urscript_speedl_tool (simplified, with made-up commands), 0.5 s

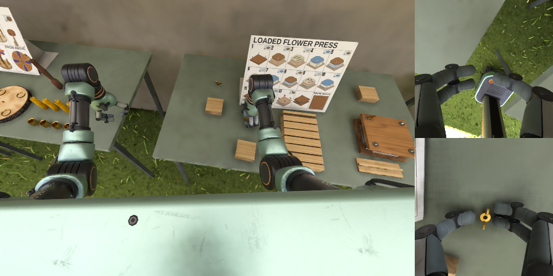R 191 683 439, 0 100 0, 29 0 -96, 24, tips 0 -21 129, 12 21 130, -12 20 130. L -391 610 404, 0 100 0, 93 0 38, 24, tips 0 21 130, 12 -20 131, -12 -20 131. Base. Camera 683, 0 89 45, 100 0 0

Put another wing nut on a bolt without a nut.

right: speedl(in_tool([0.000, 0.000, 0.000, 0.00, 0.00, 0.00]), a=5)
right: rq_move(228)
right: set_thumb([0.000, 0.011, -0.001])
right: set_index([0.000, -0.013, 0.000])
right: set_middle([0.000, -0.015, -0.001])
left: speedl(in_tool([0.000, 0.000, 0.000, 0.00, 0.00, 0.00]), a=5)
left: rq_move(207)
left: set_thumb([0.000, 0.000, 0.000])
left: set_index([0.000, 0.000, 0.000])
left: set_middle([0.000, 0.000, 0.000])
set_base([0.000, 0.000, 0.000])
